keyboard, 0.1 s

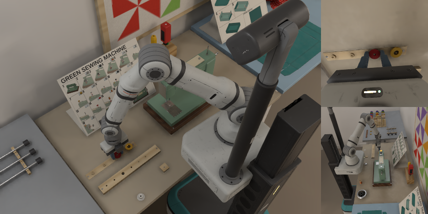R -187 1279 720, 1 100 0, 75 -1 66, 34. Base. Camera 2079, 0 79 61, 100 0 0

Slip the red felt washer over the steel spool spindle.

> x34
